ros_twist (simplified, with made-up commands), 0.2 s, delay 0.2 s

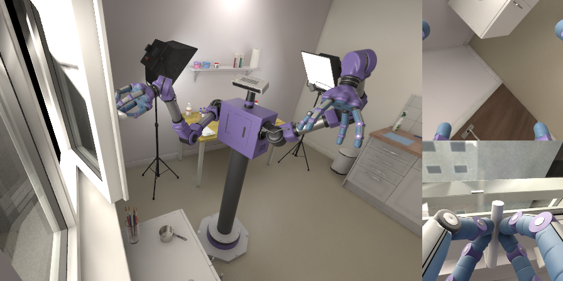R 831 -87 721, 96 22 -20, -29 65 -70, 10, tips 0 -11 174, 17 8 177, 5 19 177, -13 -3 174. L 325 564 759, 43 8 -90, -26 -94 -21, 195, tips 0 110 179, 110 0 179, 0 -110 179, -110 0 179. Camera 1110 734 1065, -63 -60 -50, -73 68 11

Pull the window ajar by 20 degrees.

right_twist: {linear: {x: -0.015, y: -0.006, z: 0.003}, angular: {x: -0.01, y: 0.00, z: 0.04}}
right_gripper: {position: 0.071}
right_thumb: {thumb_x: 0.000, thumb_y: -0.050, thumb_z: 0.002}
right_index: {index_x: 0.066, index_y: -0.009, index_z: 0.008}
right_middle: {middle_x: -0.011, middle_y: 0.069, middle_z: 0.009}
right_ring: {ring_x: -0.054, ring_y: 0.000, ring_z: 0.009}
left_twist: {linear: {x: 0.000, y: 0.000, z: 0.000}, angular: {x: 0.00, y: 0.00, z: 0.00}}
left_gripper: {position: 0.195}
left_thumb: {thumb_x: 0.000, thumb_y: 0.000, thumb_z: 0.000}
left_index: {index_x: 0.000, index_y: 0.000, index_z: 0.000}
left_middle: {middle_x: 0.000, middle_y: 0.000, middle_z: 0.000}
left_ring: {ring_x: 0.000, ring_y: 0.000, ring_z: 0.000}
